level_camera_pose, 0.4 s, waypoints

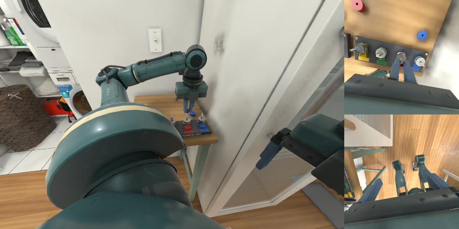R 205 211 72, 0 100 0, 43 0 -90, 110. L 68 273 412, -2 99 12, 99 0 14, 12. Base. Head 65 36. Camera 378, 0 59 81, 100 0 0
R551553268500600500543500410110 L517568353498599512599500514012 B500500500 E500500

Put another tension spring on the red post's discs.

L517570353498599512599500514008
